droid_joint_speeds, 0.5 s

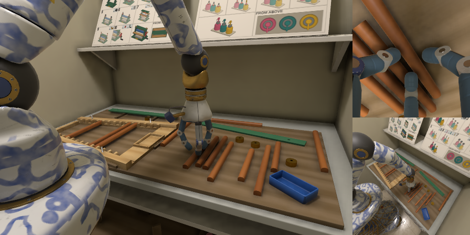R joints 24 36 1 113 -1 31 -52, 450 -168 838, 0 0 -100, 87 49 0, 31, tips 0 -23 147, 21 12 146, -20 12 146. Torso joints 538. Base. Camera -128 -398 1147, 84 43 -32, 44 -90 -5

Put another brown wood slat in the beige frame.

[-0.03, 0.01, 0.00, 0.02, 0.00, -0.03, 0.03, 0.78, 0.000, 0.000, 0.000, 0.000, 0.000, 0.000, 0.000, 0.000, 0.000, 0.000, 0.000, 0.000, 0.000]
